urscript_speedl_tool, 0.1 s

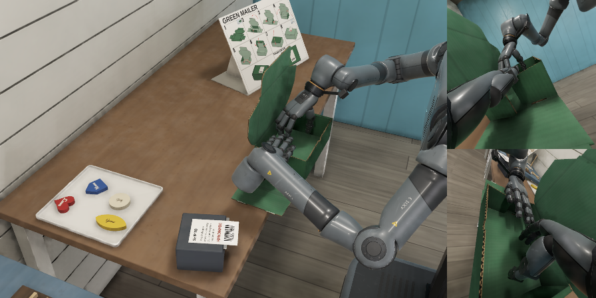R 240 854 1227, 1 100 0, -88 0 -47, 68, tips 16 4 124, 27 88 125, 6 89 124, -16 89 121. L 177 892 1086, 35 85 39, -25 49 -84, 26, tips 51 -105 74, 33 -143 97, 6 -153 101, -22 -145 97. Base. Camera 1682, 0 60 80, 100 -1 0

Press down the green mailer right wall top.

speedl(in_tool([0.003, 0.001, 0.074, 0.00, 0.00, 0.00]), a=5) # right
rq_move(74) # right
set_thumb([0.000, 0.000, 0.000]) # right
set_index([0.000, 0.000, 0.000]) # right
set_middle([0.000, 0.000, 0.000]) # right
set_ring([0.000, 0.000, 0.000]) # right
speedl(in_tool([0.000, 0.000, 0.000, 0.00, 0.00, 0.00]), a=5) # left
rq_move(185) # left
set_thumb([0.000, 0.000, 0.000]) # left
set_index([0.000, 0.000, 0.000]) # left
set_middle([0.000, 0.000, 0.000]) # left
set_ring([0.005, 0.010, 0.004]) # left
set_base([0.000, 0.000, 0.00])
